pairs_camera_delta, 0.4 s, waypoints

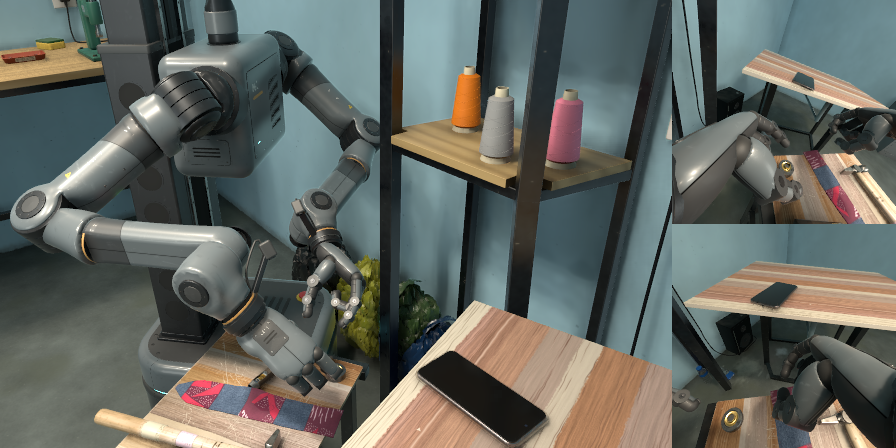R -28 216 825, 34 57 74, 65 43 -63, 4, tips 18 31 108, 25 61 109, 6 43 75, -13 40 67. L -14 157 949, -35 85 -39, -92 -23 32, 34, tips 17 -12 124, 27 -80 125, 6 -44 75, -13 -40 67. Camera 1131, -4 -89 -46

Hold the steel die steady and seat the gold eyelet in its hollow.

R: position x=-1 y=+0 z=-4 rotation rx=+0.0 ry=+0.1 rz=+0.0 grip=+1 thumb thumb_x=+0 thumb_y=-1 thumb_z=+0 index index_x=+0 index_y=+0 index_z=+0 middle middle_x=+0 middle_y=+0 middle_z=-1 ring ring_x=+0 ring_y=+0 ring_z=+1 | L: position x=-3 y=-6 z=+1 rotation rx=-1.2 ry=-0.7 rz=+0.4 grip=+1 thumb thumb_x=+0 thumb_y=+0 thumb_z=+0 index index_x=+0 index_y=+0 index_z=+0 middle middle_x=+0 middle_y=+0 middle_z=+0 ring ring_x=+0 ring_y=+0 ring_z=+0
